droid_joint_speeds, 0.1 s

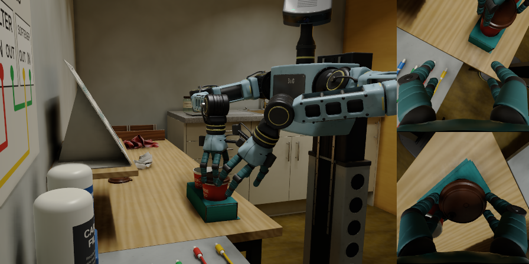R joints 78 8 -88 93 78 -91 34, 396 56 126, 0 0 -100, 63 78 0, 80, tips 19 -49 131, 19 47 131, -19 48 131, -19 -47 131. L joints 24 91 -34 129 -82 54 -119, 401 248 161, 24 -44 -86, -88 -47 0, 99, tips 18 58 131, 19 -58 131, -19 -58 131, -19 58 131. Torso joints 674. Base. Camera 751 1012 415, -30 -94 -15, -95 30 1

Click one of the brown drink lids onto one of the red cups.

[0.00, 0.00, 0.00, -0.01, 0.00, 0.00, -0.01, 0.28, 0.001, -0.036, -0.008, 0.000, 0.039, -0.001, -0.010, 0.050, 0.000, 0.000, -0.043, -0.004, 0.00, -0.01, 0.00, -0.01, -0.01, 0.01, 0.00, 0.11, 0.000, 0.000, 0.000, 0.000, 0.000, 0.000, 0.000, 0.000, 0.000, 0.000, 0.000, 0.000, 0.000, 0.000, 0.000, 0.00]
